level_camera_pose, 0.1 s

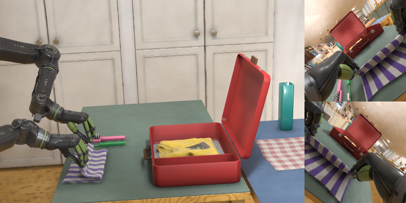R -261 609 1445, 42 90 7, 88 -43 21, 0, tips 14 41 125, 21 52 126, 1 51 126, -12 47 121, -28 49 109. L -264 609 1650, 43 90 -3, -89 43 14, 0, tips 15 -41 125, 21 -53 126, 3 -50 125, -12 -47 122, -27 -49 109. Base. Camera 672, -1 28 96, 100 5 0
R435652611542590507588457521000t500500500i500500500m500500500r500500500l500500500 L434652663543590497411543514000t500500500i500500500m500500500r500500500l500500500 B500500500

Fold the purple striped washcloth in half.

Rt506538479i498477489m503489494r500501500 Lt505461478i498525488m502510494
